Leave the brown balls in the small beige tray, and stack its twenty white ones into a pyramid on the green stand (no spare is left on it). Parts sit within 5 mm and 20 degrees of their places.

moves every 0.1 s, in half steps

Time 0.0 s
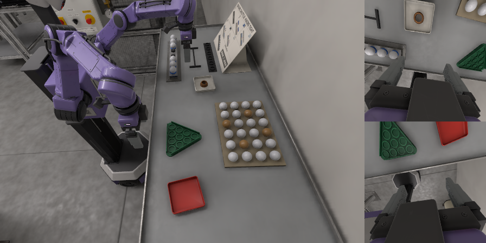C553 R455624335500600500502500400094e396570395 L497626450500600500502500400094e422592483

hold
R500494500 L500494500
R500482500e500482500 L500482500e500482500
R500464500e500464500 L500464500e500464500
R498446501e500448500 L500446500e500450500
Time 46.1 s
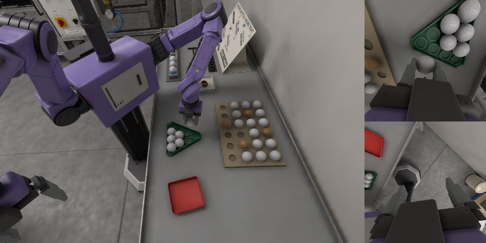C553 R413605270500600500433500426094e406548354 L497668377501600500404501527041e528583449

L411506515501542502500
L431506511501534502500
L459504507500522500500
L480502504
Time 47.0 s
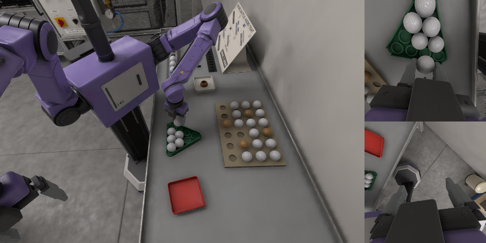C553 R413605270500600500433500426094e406548354 L483670379501600500412501548041e527582443

L500564500e514534476
L502556499
L502540499498500501500
L500526500
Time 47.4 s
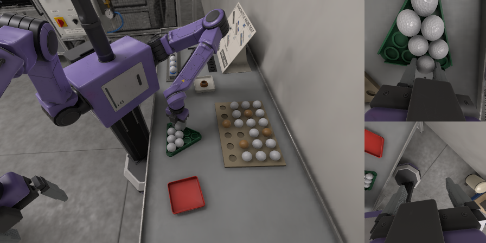C553 R414605270500600500433500426094e406548354 L484679379500600501412499548041e529587439

hold
L498506501499500498511
hold
hold
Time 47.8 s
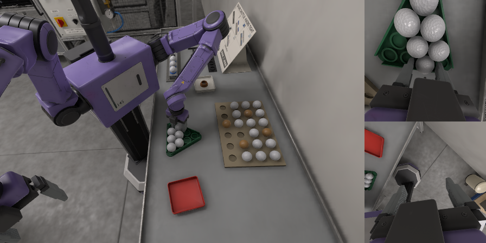C553 R413605270500600500433500426094e406548354 L483681379500600500412500548052e529587438

hold
L501496502
L501476502
L503454501500498500500
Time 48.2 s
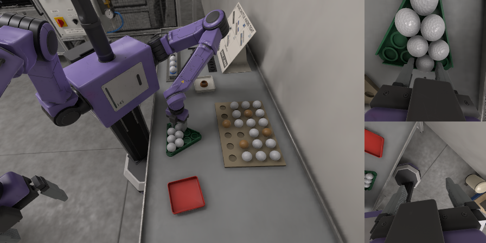C553 R414605270500600500433500426094e406548354 L484679379500600500412500548052e529587439

L519434503500484500500e493474544
L539430509500470500500
L569446518501458502500
L592468525501454502500
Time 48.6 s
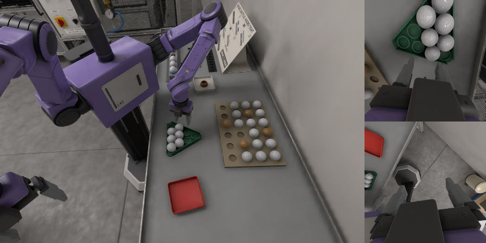C553 R413605270500600500433500426094e406548354 L490669381500600500406500533052e528583448

L608490527501454502500
L615502528502454499500e508526577
L616510530502454499500
L616512530502452499500
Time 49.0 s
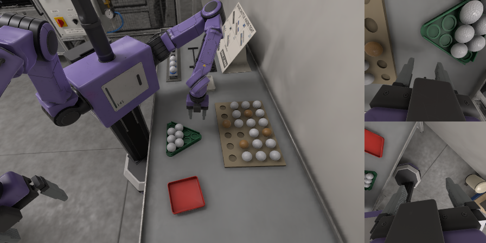C553 R413605270500600500433500426094e406548354 L509669386499600500400499508052e529586461

L618512531502452499500
L618510531501452497500
L618510531501452497500e499526542
L618512529501452497500
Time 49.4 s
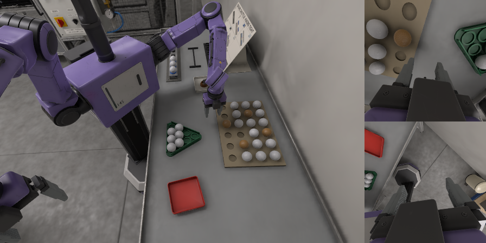C553 R413605270500600500433500426094e406548354 L528671390500600500402500481052e528590470

L618512529500452500500
L616512530500452500500
L613510529502454499500
L606508528501454497500
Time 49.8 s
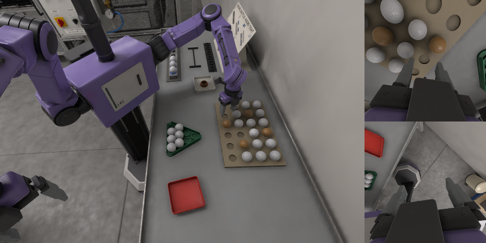C553 R414605271500600500433500426094e406548354 L547672395499600500411499455052e528593473

L588508522501460497500
L566506517499466498500e504510498
L540504511499478498500
hold
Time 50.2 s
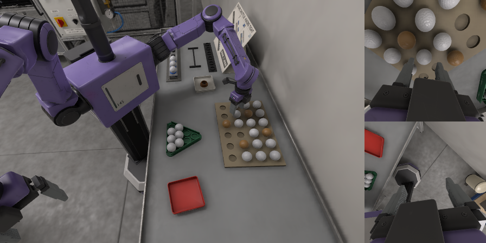C553 R414605270500600500433500426094e406548354 L557673398500600500420499440052e529594473

hold
hold
hold
L499520498
L500540500
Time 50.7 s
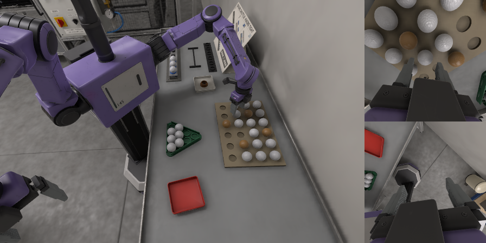C553 R413605270500600500433500426094e406548354 L557674398500600499421500439052e529595473

L500550500
L500546500
L500532500
L500520500500500500500
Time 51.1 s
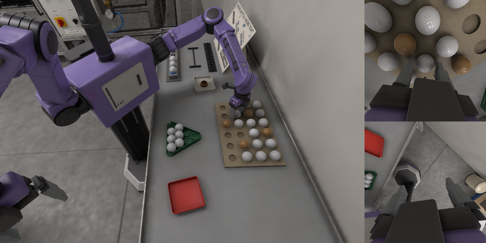C553 R414605270500600500433500426094e406548354 L558681398500600500421500439052e530596471

L500510500
L500504500500500500460
L500500500500500500460
L500498500500500500460
hold
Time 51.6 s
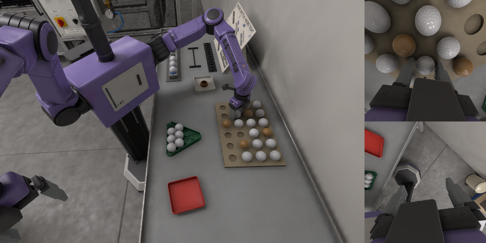C553 R414605270500600500433500426094e406548354 L558683398500600500421500439052e530596471

L498492501
L498472501500500500460
L496446500500500500490
L481424495500502500490e488480518
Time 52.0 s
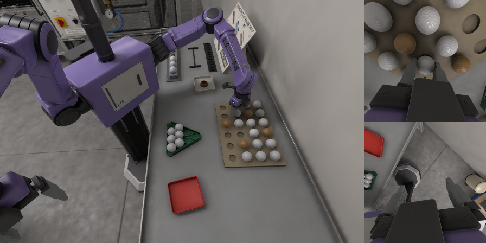C553 R414605270500600500433500426094e406548354 L557680398500600500421500439041e529595472

L457414493500504500490e487480519
L425430487
L397454484503504501500
L378478481503504501500
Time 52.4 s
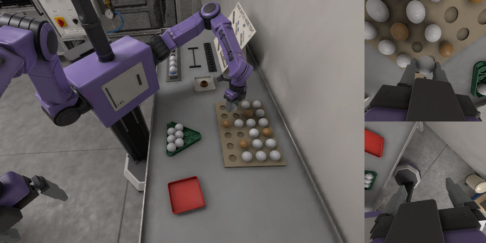C553 R413605271500600500433500426094e406548354 L548667396500600500420500441041e527592475

L368492479501504502500
L365500481501504502500e496478486
L365504481500504500500
L365504481501504502500
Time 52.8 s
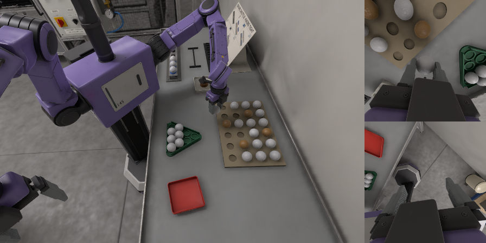C553 R413605270500600500433500426094e406548354 L526666393501600500418501442041e526587473

L365504481499506503500
L364504479e495462443
L364504479498506501500e493460433
L364506479e491458419
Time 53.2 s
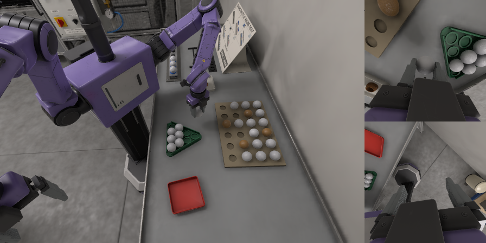C553 R413605270500600500433500426094e406548354 L505667389501600500417501445041e525581464

L365508481e485456411
L369508481499504503500e480458404
L378508481499506503500e475464404
L398508486e474472415
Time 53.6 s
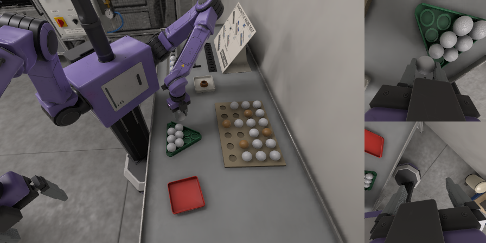C553 R413605270500600500433500426094e406548354 L484668386501600500416501447041e522573449

L421506489e477480434
L449504494e486490458
Le493498479
hold
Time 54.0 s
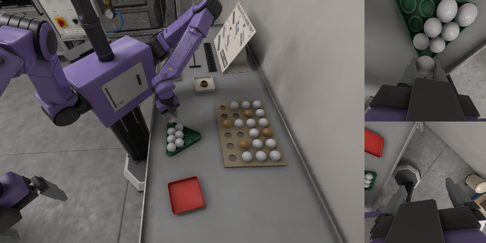C553 R413605270500600500433500426094e406548354 L474669385500600500415500448041e519570440

hold
hold
hold
L499528498
